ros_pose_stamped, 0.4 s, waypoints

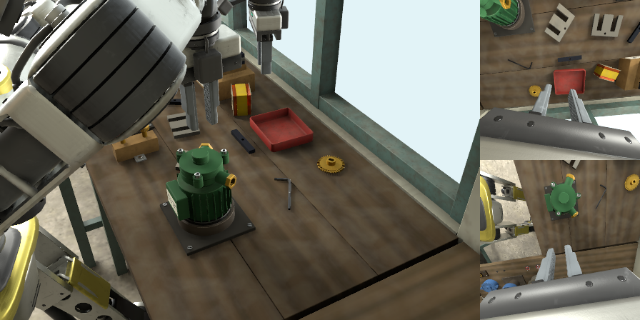R 332 4 297, 0 -1 -100, 92 39 -1, 20. L 474 321 216, 0 0 -100, 0 100 0, 34. Base. Camera 326 -605 679, 8 79 -60, 99 -12 -3
right_pose: {position: {x: 0.3322, y: 0.0039, z: 0.2973}, orientation: {x: -0.554, y: -0.833, z: 0.003, w: 0.000}}
right_gripper: {position: 0.0200}
left_pose: {position: {x: 0.4739, y: 0.3212, z: 0.2157}, orientation: {x: 0.002, y: -1.000, z: 0.001, w: 0.002}}
left_gripper: {position: 0.0337}
base: {forward: 0.0000, left: 0.0000, turn_left: 0.000}

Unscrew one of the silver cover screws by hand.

right_pose: {position: {x: 0.3272, y: 0.0353, z: 0.2757}, orientation: {x: -0.829, y: -0.560, z: 0.001, w: -0.001}}
left_pose: {position: {x: 0.4737, y: 0.3213, z: 0.2159}, orientation: {x: 0.002, y: -1.000, z: 0.001, w: 0.001}}
